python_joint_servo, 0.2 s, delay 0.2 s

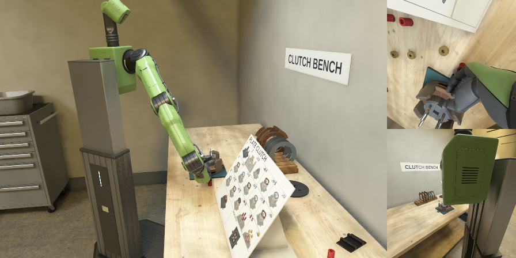R joints -54 45 25 81 -155, -19 -564 67, 93 36 -8, -3 -15 -99, 14, tips 15 33 125, 23 63 125, 7 60 125, -10 40 64. Torso joints 853. Base. Camera -1039 -1125 646, 81 49 -32, 51 -86 -5
arm.servo_j([-0.938, 0.794, 0.435, 1.414, -2.714])
arm.gripper.move(0.014)
arm.move_thumb(0.015, 0.033, 0.125)
arm.move_index(0.023, 0.063, 0.125)
arm.move_middle(0.007, 0.060, 0.125)
arm.move_ring(-0.010, 0.040, 0.064)
torso.move(0.853)
base.move(0.000, 0.000, 0.000)

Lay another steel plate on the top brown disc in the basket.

arm.servo_j([-0.942, 0.796, 0.442, 1.419, -2.705])
arm.gripper.move(0.013)
arm.move_index(0.024, 0.061, 0.125)
arm.move_middle(0.006, 0.060, 0.125)
arm.move_ring(-0.010, 0.041, 0.066)
